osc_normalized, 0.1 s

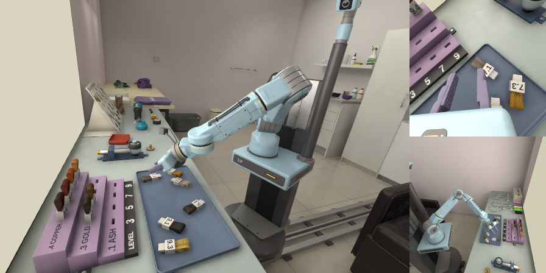R 654 -80 860, 46 -64 -62, -81 -59 0, 37. Base. Camera 983 475 1215, -66 -66 -35, -73 68 9

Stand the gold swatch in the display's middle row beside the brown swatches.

[-0.144, -0.027, -0.024, -0.023, -0.019, -0.107, -0.03, 0.000, 0.000, 0.000]
